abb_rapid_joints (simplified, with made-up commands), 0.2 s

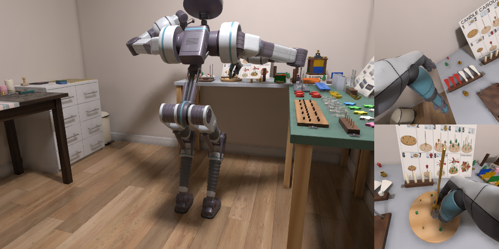R joints 107 53 -77 135 38 -87 116, 665 -96 842, 20 38 -90, 88 -48 -1, 8, tips 22 37 153, 25 77 155, 9 55 79. L joints 123 60 -55 115 73 -97 48, 708 285 1093, 0 0 -100, -100 0 0, 119, tips 22 14 152, 30 -130 154, 6 -130 154. Torso joints 277. Base. Camera -1533 -491 1032, 91 33 -26, 34 -94 -2
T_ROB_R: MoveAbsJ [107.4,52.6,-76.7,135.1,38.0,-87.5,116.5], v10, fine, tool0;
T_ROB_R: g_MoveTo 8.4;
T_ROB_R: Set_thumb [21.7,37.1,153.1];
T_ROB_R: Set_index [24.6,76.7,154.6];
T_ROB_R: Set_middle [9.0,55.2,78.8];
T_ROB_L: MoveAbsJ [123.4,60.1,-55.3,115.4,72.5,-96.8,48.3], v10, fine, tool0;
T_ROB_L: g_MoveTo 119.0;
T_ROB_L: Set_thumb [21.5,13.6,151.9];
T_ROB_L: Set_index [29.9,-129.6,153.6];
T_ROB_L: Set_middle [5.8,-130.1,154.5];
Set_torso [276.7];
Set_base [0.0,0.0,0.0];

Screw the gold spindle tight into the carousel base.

T_ROB_R: MoveAbsJ [107.3,50.2,-76.9,134.9,36.7,-93.4,121.6], v50, fine, tool0;
T_ROB_R: g_MoveTo 0.0;
T_ROB_R: Set_thumb [24.1,53.5,148.8];
T_ROB_R: Set_index [26.0,61.0,149.5];
T_ROB_R: Set_middle [9.0,55.2,78.7];
T_ROB_L: MoveAbsJ [123.4,59.8,-55.4,115.2,72.4,-96.9,48.4], v10, fine, tool0;
Set_base [0.0,0.1,0.0];
